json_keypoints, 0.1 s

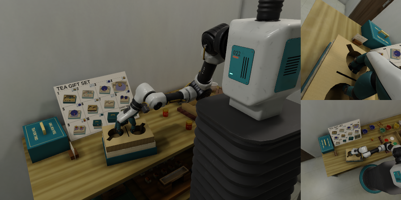R 355 -354 101, -3 -4 -100, 97 -22 -2, 27, tips 15 26 124, 24 68 125, 6 68 125, -10 43 56, -22 41 51. Base. Camera 575 460 673, -35 -83 -43, -91 41 -3
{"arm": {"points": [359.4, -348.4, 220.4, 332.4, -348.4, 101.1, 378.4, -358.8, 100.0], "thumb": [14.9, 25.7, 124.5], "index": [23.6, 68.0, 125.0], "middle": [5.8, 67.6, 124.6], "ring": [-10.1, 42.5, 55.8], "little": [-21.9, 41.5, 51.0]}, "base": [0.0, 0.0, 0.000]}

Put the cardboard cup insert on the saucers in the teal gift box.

{"arm": {"points": [355.4, -353.0, 214.4, 338.2, -351.7, 94.5, 369.8, -358.8, 94.3], "thumb": [15.4, 39.2, 121.4], "index": [23.0, 61.5, 123.5], "middle": [6.3, 61.6, 122.9], "ring": [-10.6, 42.1, 56.2], "little": [-21.2, 40.6, 51.7]}}
